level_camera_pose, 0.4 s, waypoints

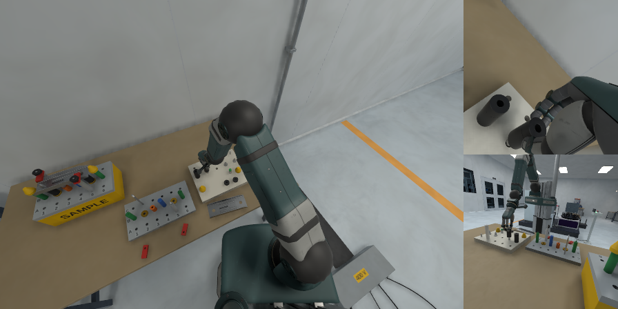R -144 789 503, 0 100 0, -55 0 84, 22, tips 16 28 124, 24 66 125, 6 64 125. Base. Head 0 54. Camera 898, 0 81 59, 100 0 0
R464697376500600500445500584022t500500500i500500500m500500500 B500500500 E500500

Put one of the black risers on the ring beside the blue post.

R458680369500600500440500580007t501519494i499491498m500490496
